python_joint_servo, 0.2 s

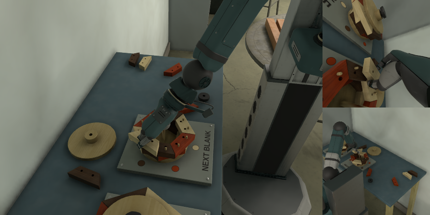R joints 56 49 100 -14 -34, 408 -534 100, -16 -37 -91, 87 -49 5, 20, tips 13 23 124, 14 71 125, 7 46 62. Torso joints 759. Base. Camera 848 -402 631, -73 -15 -66, -19 98 -1
arm.servo_j([0.982, 0.860, 1.741, -0.253, -0.601])
arm.gripper.move(0.020)
arm.move_thumb(0.013, 0.023, 0.124)
arm.move_index(0.014, 0.071, 0.125)
arm.move_middle(0.007, 0.046, 0.062)
torso.move(0.759)
base.move(0.000, 0.000, 0.000)

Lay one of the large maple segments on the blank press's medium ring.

arm.servo_j([0.983, 0.849, 1.744, -0.244, -0.602])
arm.gripper.move(0.029)
arm.move_thumb(0.013, 0.015, 0.124)
arm.move_index(0.014, 0.078, 0.125)
arm.move_middle(0.007, 0.045, 0.065)
